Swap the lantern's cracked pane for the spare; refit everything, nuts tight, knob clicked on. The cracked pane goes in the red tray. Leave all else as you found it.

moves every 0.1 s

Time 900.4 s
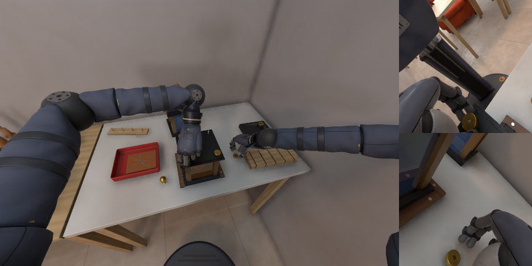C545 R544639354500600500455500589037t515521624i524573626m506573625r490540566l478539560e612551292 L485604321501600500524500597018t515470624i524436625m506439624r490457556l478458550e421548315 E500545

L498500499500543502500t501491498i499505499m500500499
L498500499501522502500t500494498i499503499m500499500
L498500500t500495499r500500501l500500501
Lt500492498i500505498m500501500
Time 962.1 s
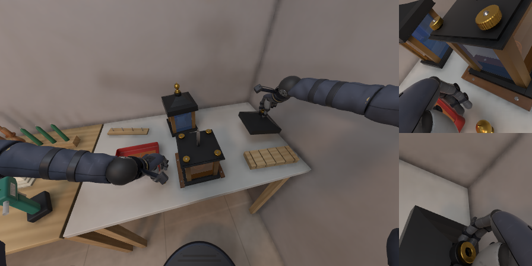C545 R578604392500600501517499599029t515527623i524571625m506571624r490542556l478542551e607538295 L456629320500600500474500403040t515481624i524426625m506426625r490460566l479461560e375551285 E500545

R482458488t505542480i497473491m500479492e501480492
R483458488m500480493e499480494
R483458489t505540482i497475492m500482494e498481494
R483458489t504536485i497481494m500485495e497482495
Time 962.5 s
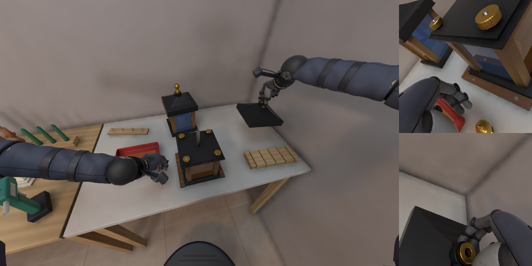C545 R571586387500600501517499599028t515526624i525569625m505569624r490542556l478542551e607530292 L456629320500600500474500403040t515481624i524426625m506426625r490460566l479461560e375551285 E500545

R482459488499499500500t503529490i497485496m501489497e496482495
R482459488t502520494i497489497m501493498r500501499e495481495
R481461488500499500500t501515496i498491498m501496499e494482496
R479464487t501511498i498493499m500498500e493483496
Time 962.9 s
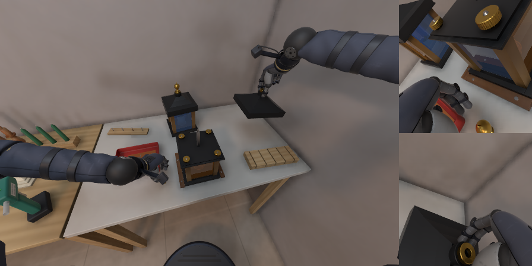C545 R563569382500600501516499599030t515525624i524570625m506570625r490543556l478542551e605522290 L456629320500600500474500403040t515481624i524426625m506426625r490460566l479461560e375551285 E500545

R477470485t501509499i498494499m500498500e492484497
R474476482t501515497i498490498m500495499r500500501e492485497
R471481481t502520494i498487496m500492497e492487498
R468487479500499500500t502519494m500493497e491488499
